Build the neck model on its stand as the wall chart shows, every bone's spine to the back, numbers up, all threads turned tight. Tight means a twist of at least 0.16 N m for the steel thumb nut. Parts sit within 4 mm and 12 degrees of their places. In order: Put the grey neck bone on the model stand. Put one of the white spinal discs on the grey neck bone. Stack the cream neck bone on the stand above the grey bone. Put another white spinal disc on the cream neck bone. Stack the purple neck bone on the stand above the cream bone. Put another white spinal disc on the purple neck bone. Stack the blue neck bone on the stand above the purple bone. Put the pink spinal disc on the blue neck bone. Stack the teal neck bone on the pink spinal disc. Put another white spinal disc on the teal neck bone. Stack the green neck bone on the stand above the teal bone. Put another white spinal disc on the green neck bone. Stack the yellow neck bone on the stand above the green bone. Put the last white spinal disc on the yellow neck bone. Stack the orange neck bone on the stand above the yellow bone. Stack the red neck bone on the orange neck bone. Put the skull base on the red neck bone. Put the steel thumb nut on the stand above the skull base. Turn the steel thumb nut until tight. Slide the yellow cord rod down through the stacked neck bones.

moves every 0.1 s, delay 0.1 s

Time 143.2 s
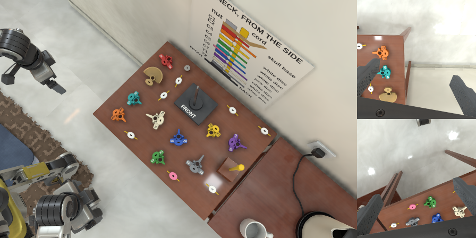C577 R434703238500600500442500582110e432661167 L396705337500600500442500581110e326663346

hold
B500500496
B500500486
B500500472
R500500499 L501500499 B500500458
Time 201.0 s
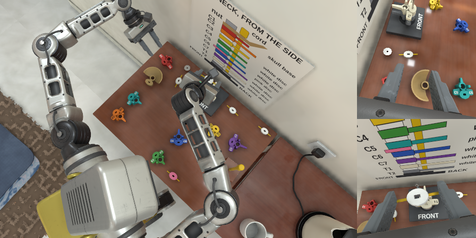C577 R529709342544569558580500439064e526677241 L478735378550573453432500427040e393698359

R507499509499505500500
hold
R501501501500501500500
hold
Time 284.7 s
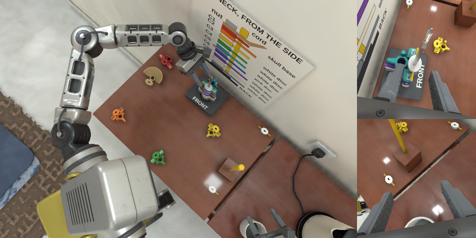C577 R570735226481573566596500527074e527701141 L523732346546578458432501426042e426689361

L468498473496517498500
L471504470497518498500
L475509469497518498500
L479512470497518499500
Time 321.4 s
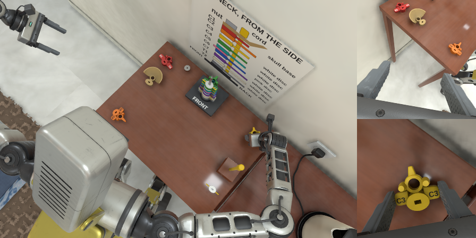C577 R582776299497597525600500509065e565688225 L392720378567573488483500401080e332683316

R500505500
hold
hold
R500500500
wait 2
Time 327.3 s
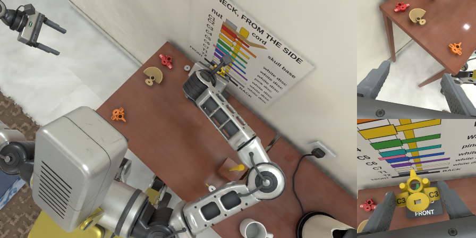C577 R532707344538579549578500438065e551661257 L392720378567573488483500401080e332683316

R499508506500503500500
R500504502
hold
hold
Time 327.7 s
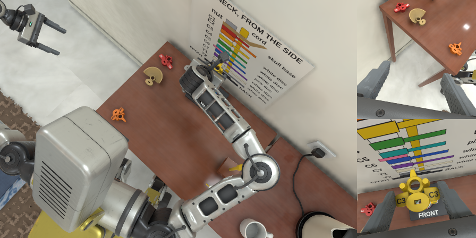C577 R532709346540579547576500436065e550662260 L392720378567573488483500401080e332683316

R500506500
R501512500e500502501
R501515500e501504501
R500514500500499500500e501504501
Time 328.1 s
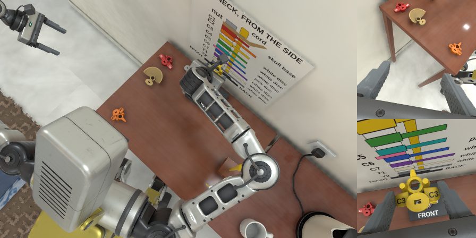C577 R532713346540579548577500436065e550663260 L392720378567573488483500401080e332683316

R500516500
R500519500
R500523500
R500527500
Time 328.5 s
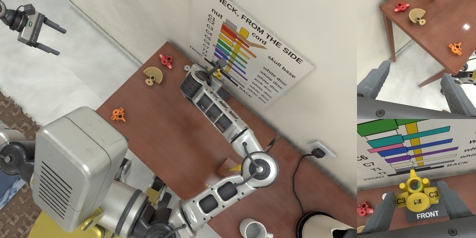C577 R532720346539579548577500436065e551665261 L392720378567573488483500401080e332683316

R499526500
R499523500
R500517499
R500511499500500501515
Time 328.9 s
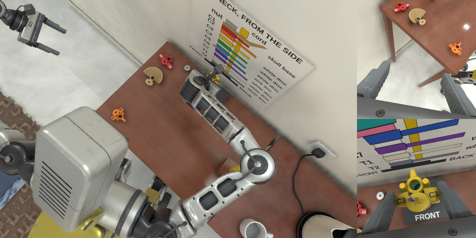C577 R532731346540578548577500436065e551671263 L392720378567573488483500401080e332683316

R500505499
hold
R500500500
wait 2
R494491493
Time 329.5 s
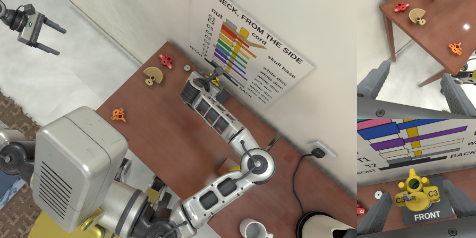C577 R532733346539579548577501436080e551672262 L392720378567573488483500401080e332683316

R489481486
R489473479500498499500e504482486
R495470474500495499500
R511472469500493499500
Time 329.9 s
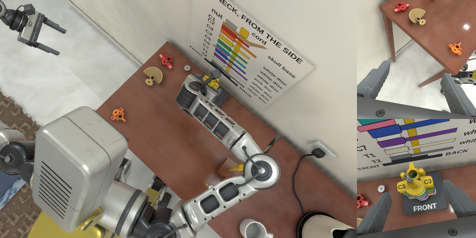C577 R528724339538578549579500438080e552668259 L392720378567573488483500401080e332683316

R527475467501491499500
R536477467502489499500
R538478468501489500500
R538479469501489499500
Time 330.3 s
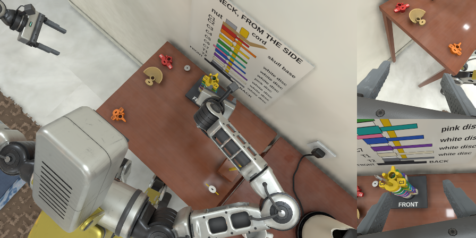C577 R540713325532577556587500450080e561666237 L392720378567573488483500401080e332683316

R537479469501489499500
R538480469501489499500
R538479469502489499500
R538480469502489499500
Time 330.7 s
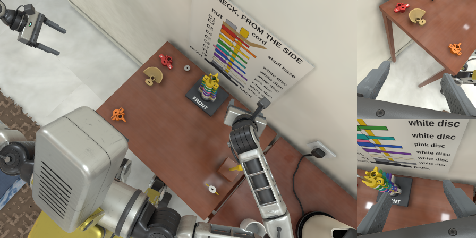C577 R557704311523575562594500465080e563674211 L392720378567573488483500401080e332683316

R536481470501489499500
R532483474501491499500
R527485478501492499500
R521488482500493500500
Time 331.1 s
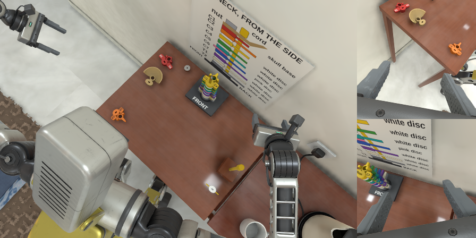C577 R573695298513573567598500481080e560683195 L392720378567573488483500401080e332683316

R516491486500495500500
R509495493
hold
hold
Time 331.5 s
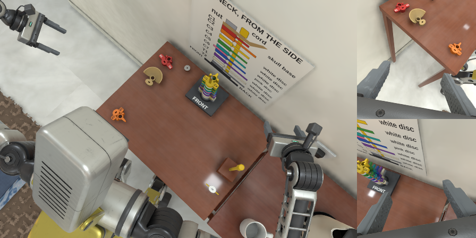C577 R577692294509573567599500486080e559684193 L392720378567573488483500401080e332683316

hold
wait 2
B500500496
B500500485
B500500470
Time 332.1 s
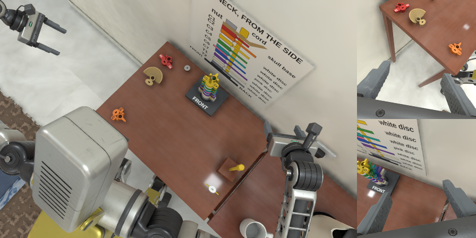C577 R578692293510573567599500485080e559684193 L392720378567573488482500402080e332683316

R501501498 L502500500 B500500456
B500500444
B500500435
L501500500 B500500431
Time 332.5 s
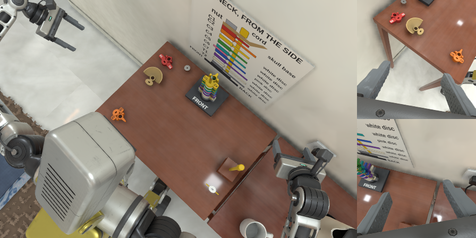C577 R585692271520573565596500471080e550684171 L415720383565573478468500405080e348683333

R500500499 B500500430
B500500432
B500500439
B500500449
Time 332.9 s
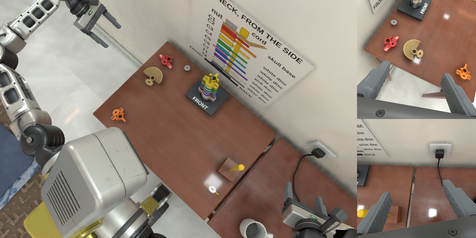C577 R589692242532573560588500453080e538684154 L443720384559573466451500413080e365683346

R500499501 B500500461
L499500500 B500500476
R500500502 L498500501 B500500491
L498500501
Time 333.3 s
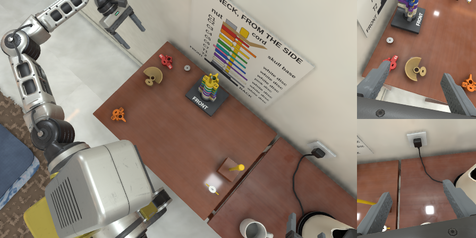C577 R589692223539573556582500443080e527684141 L462720381554573459440500420080e380683354

hold
hold
hold
hold
hold
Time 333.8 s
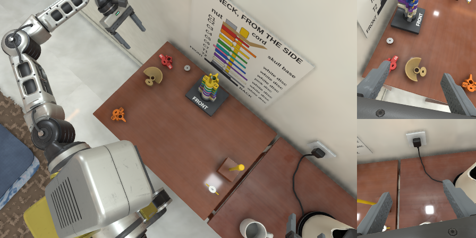C577 R589692223539573556582500443080e528684142 L461720382555573459440500420080e379683353

Re500500500 Le500506500
hold
Re500500500 Le501509500
hold
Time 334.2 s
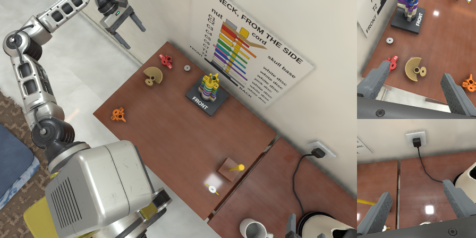C577 R589692223539573556582500443080e528684142 L461720382555573459440500420080e380686354

Re500500500 Le501508500
hold
Re500500500 Le502509500
Le502510500
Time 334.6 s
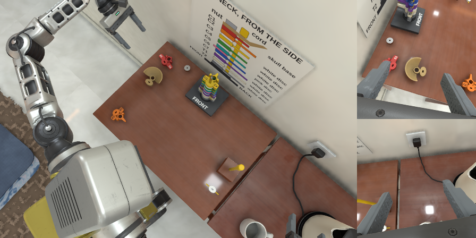C577 R589692223539573556582500443080e528684142 L461720382555573459440500420080e380689354

Le503512500
hold
L500500500e503511500
Le505513501
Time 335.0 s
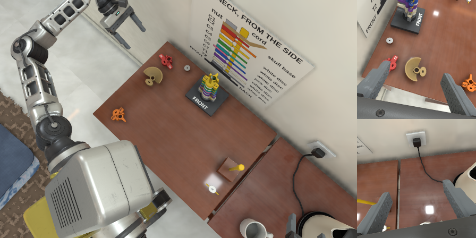C577 R589692223539573556582500443080e528684142 L461720382555573459440500420080e381693354

Le505515500
Le505513500
Le507516500
Le508518499
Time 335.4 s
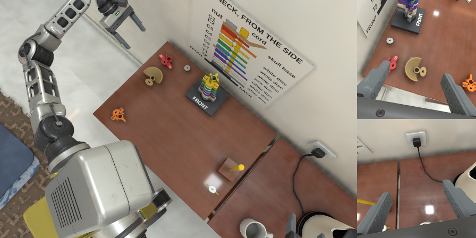C577 R589692223539573556582500443080e528684142 L461720382555573459440500420080e383700354

Le511520499
Le513520499
Le516521499
Le515519498
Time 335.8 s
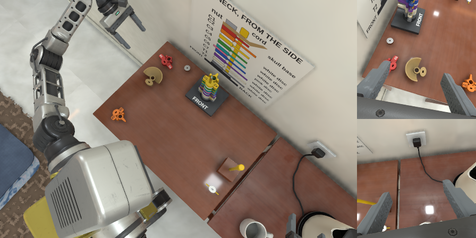C577 R589692223539573556582500443080e528684142 L461720382555573459440500420080e387706353

hold
hold
hold
L506504490500500500460e494501498
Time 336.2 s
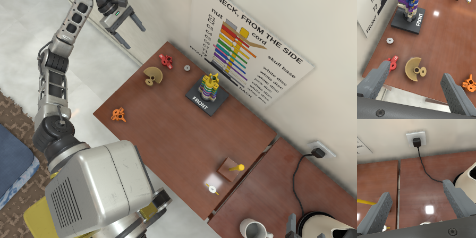C577 R589692223539573556582500443080e528684142 L461720382555573459440500420080e391711353

L513510478e489504495
L518514469500501499500e491509493
L521515464
L524518459499501499500
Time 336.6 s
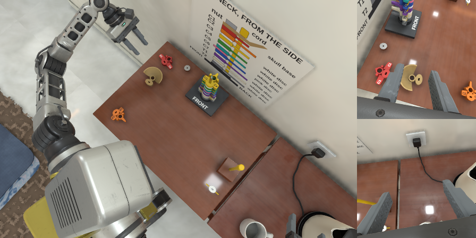C577 R589692223539573556582500443080e528684142 L467724371555573459440500420040e388713351

L526519455498501499500
L526518454498501498500
L525517454499501498500
L524516453499502498500
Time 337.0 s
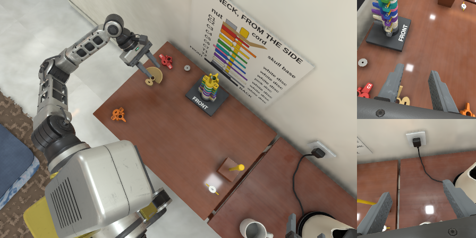C577 R589692223539573556582500443080e527684142 L480734349556571457439500421040e388723346

L524515452498502498500
L524515452498502498500
L523514451498502498500e518525487
L522512450498502498500e520526485
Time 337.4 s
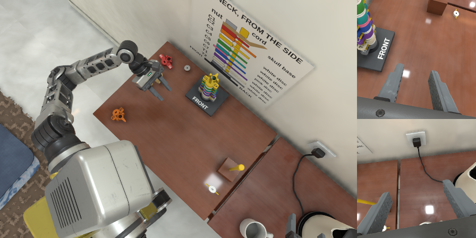C577 R589692223539573556582500443080e528684142 L491740328556568453436500423040e395732342

L522511450498502498500e521522485
L522510450499502498500
L522510450499502498500
L522510450499502498500
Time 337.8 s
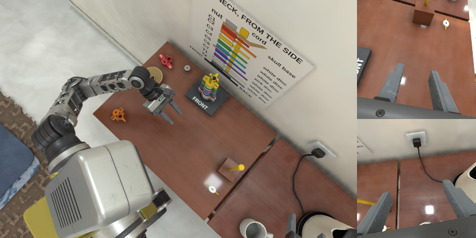C577 R589692223539573556582500443080e528684142 L499744309557566451434500425040e402739337

L522509450499502499500
L523509450499501499500
L524509451
L525510452
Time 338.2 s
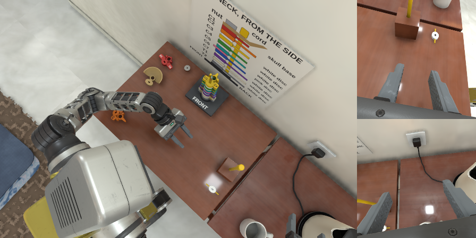C577 R589692223539573556582500443080e528684142 L510749287557564448433500426040e414746329

L526511453
L527512454501500501500
L528513455502500502500e532510457
L528514456502499502500e527512442
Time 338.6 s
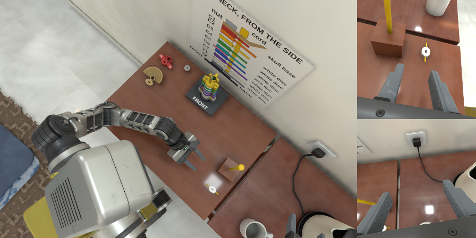C577 R589692223539573556582500443080e528684142 L522754266556565449433500426040e428751317

L526515457501498502500e521509439
L523515463501498502500e518501458
L520516470502499502500e518495485
L515516480502499501500e515493501
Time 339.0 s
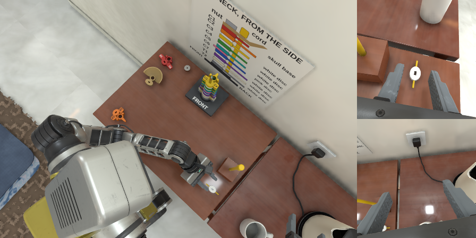C577 R589692223539573556582500443080e528684142 L533760248555568451434500425040e439754295

L509516487501499501500e508496501
L504510494
hold
hold
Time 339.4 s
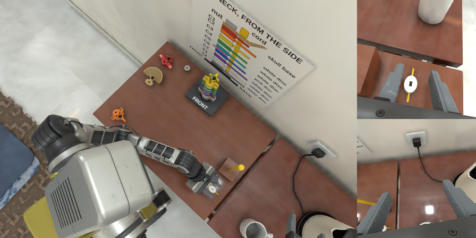C577 R589692223539573556582500443080e528684142 L536765243554569453435500424040e444752294

hold
hold
hold
L500500501
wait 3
L500512500
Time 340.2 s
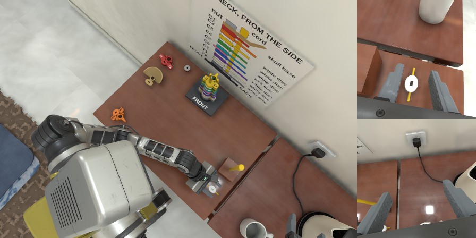C577 R589692223539573556582500443080e528684142 L536765244554569453435500424040e443752294

L500524500
L500527500
L500521500
L500515500
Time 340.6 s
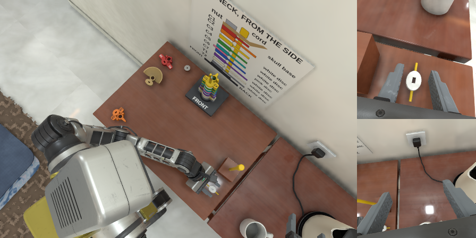C577 R589692223539573556582500443080e528684142 L537774244554569453435500424040e441753293

L500510500
L500505500
hold
hold
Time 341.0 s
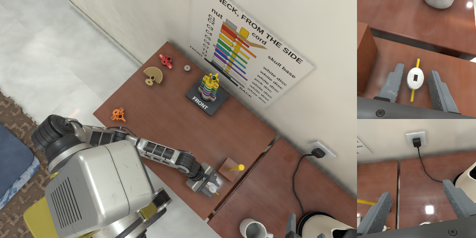C577 R589692223539573556582500443080e528684142 L537777244555569453435500424040e440754293

L500500501500500500471
hold
L500500500
hold
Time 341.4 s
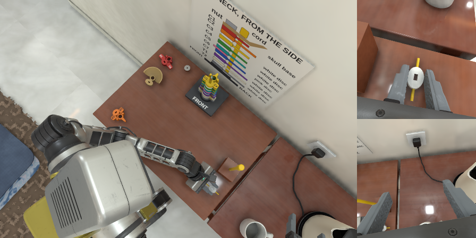C577 R589692223539573556582500443080e528684142 L537777244555569453435500424024e440754293

L500498500
L500490500
L500481501e506497504
L499474505e507497504
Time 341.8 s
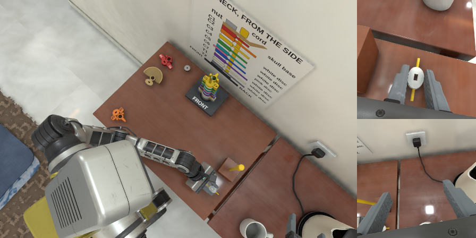C577 R589692223539573556582500443080e528684142 L537773244555569453435500424024e441753294

L498470513500502500500e506497503
L498469526500503500500e504497507
L496472538500503500500
L495475545500503500500
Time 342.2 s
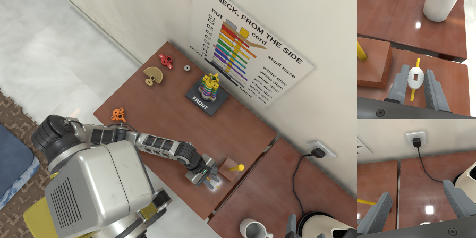C577 R589692223539573556582500443080e528684142 L535762252553569451433500426024e442752296

L496474547499503500500
L496473547499503500500
L495471546
L495469544
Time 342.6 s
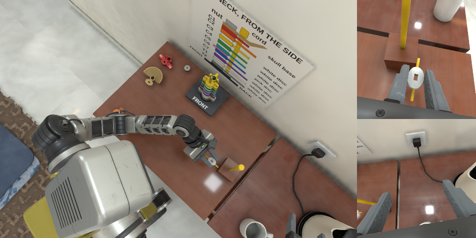C577 R589692223539573556582500443080e528684142 L533750273551569449430500429024e443749307

L495466542
L496464541500499500500e507483527
L496464540e507480528
L497463540500498500500e506477529
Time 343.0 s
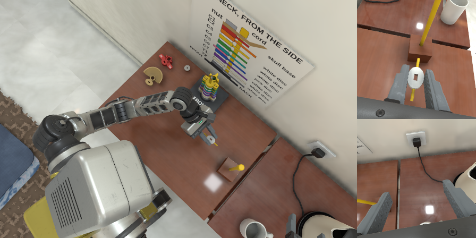C577 R589692223539573556582500443080e528684142 L531735291552569449430500428024e445743318

L497463540500498500500e506476526
L497463540500498500500e507475523
L498465541500498500500
L500468544501498500500
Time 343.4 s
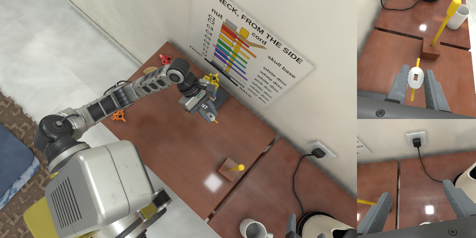C577 R589692223539573556582500443080e528684142 L529716311554568451432500426024e449730332

L501472546501498500500
L503478546500498501500e501472520
L504485544500498501500e499474518
L504493539501498500500
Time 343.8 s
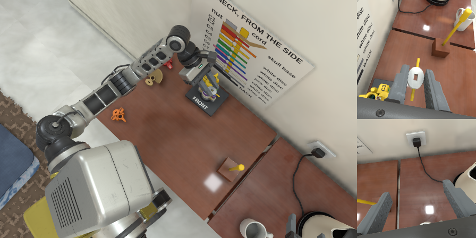C577 R589692223539573556582500443080e528684142 L530706331554569452434499425024e450717341

L504500532
L503506522
L502509513500499500500
L501506506
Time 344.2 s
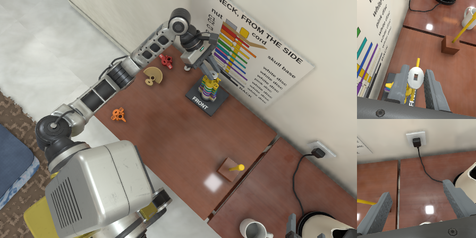C577 R589692223539573556582500443080e528684142 L531708342555569453435500424024e449714343

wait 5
L500500499
hold
hold
hold
L500506500
